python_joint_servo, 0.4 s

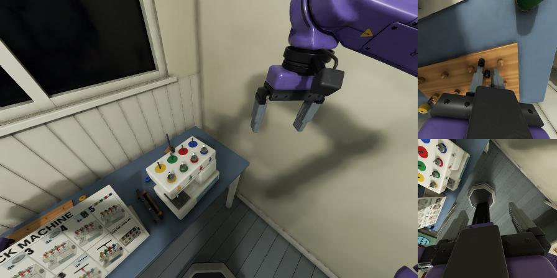R joints 152 41 69 98 7 -134 105, 389 -169 1267, 0 0 -100, 0 -100 0, 94. L joints 108 66 -26 52 27 -53 134, 241 770 747, 0 0 -100, -30 95 0, 22. Torso joints 744. Base. Camera 133 -2 1465, 73 -2 -68, -3 -100 0
right.servo_j([2.649, 0.720, 1.203, 1.710, 0.129, -2.346, 1.830])
right.gripper.move(0.094)
left.servo_j([1.885, 1.151, -0.459, 0.910, 0.479, -0.933, 2.344])
left.gripper.move(0.022)
torso.move(0.744)
base.move(0.000, 0.000, 0.000)

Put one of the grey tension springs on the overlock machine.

left.servo_j([1.881, 1.151, -0.456, 0.909, 0.479, -0.932, 2.344])
left.gripper.move(0.000)
